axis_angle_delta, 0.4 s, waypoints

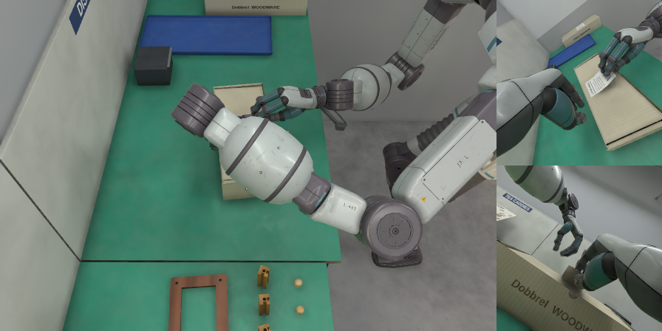R 647 93 918, 85 19 -50, 46 19 86, 0, tips 22 51 152, 30 70 154, 6 66 154. L 765 207 966, -2 1 -100, -12 99 2, 13, tips 21 -42 153, 30 -75 155, 6 -75 154. Base. Camera 673 900 1790, 0 -59 -80, -100 0 0

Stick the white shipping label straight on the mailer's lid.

right position: -0.1 0.0 -0.2; rotation: -0.70 0.51 -0.50 0.1; thumb: 0.2 0.4 -0.1; index: 0.0 -0.4 -0.2; middle: 0.0 -0.3 -0.1
left position: 0.0 0.0 0.0; thumb: 0.0 0.0 0.0; index: 0.0 0.0 0.0; middle: 0.0 0.0 0.0
base: 0.0 0.0 0.0
